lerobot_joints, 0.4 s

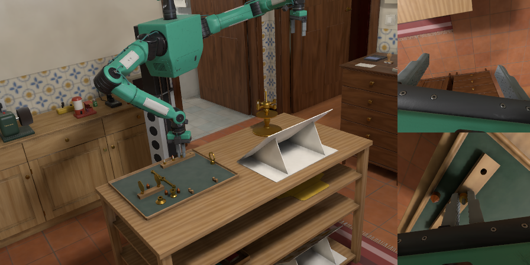R joints 69 75 -122 122 -129 52 -52, 329 -391 35, 0 0 -100, 92 40 0, 14. L joints 107 57 -91 85 -82 104 -101, 623 418 484, 0 0 -100, -77 64 1, 110. Torso joints 753. Base. Camera 1444 -1738 902, -54 74 -40, 83 55 -10
{"right_j1.pos": 69.5, "right_j2.pos": 75.4, "right_j3.pos": -121.7, "right_j4.pos": 121.9, "right_j5.pos": -128.7, "right_j6.pos": 52.0, "right_j7.pos": -51.7, "right_grip.pos": 13, "left_j1.pos": 107.1, "left_j2.pos": 56.7, "left_j3.pos": -91.1, "left_j4.pos": 84.6, "left_j5.pos": -81.9, "left_j6.pos": 104.1, "left_j7.pos": -101.2, "left_grip.pos": 100, "t1.pos": 752.7, "forward.pos": 0.0, "left.pos": 0.0, "turn_left.pos": 0.0}

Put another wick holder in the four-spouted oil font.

{"right_j1.pos": 70.8, "right_j2.pos": 77.0, "right_j3.pos": -120.9, "right_j4.pos": 123.8, "right_j5.pos": -127.4, "right_j6.pos": 53.8, "right_j7.pos": -52.9, "right_grip.pos": 0, "left_j1.pos": 107.1, "left_j2.pos": 56.7, "left_j3.pos": -91.1, "left_j4.pos": 84.7, "left_j5.pos": -81.9, "left_j6.pos": 104.1, "left_j7.pos": -101.1, "left_grip.pos": 100, "t1.pos": 752.8, "forward.pos": 0.1, "left.pos": 0.1, "turn_left.pos": 0.0}
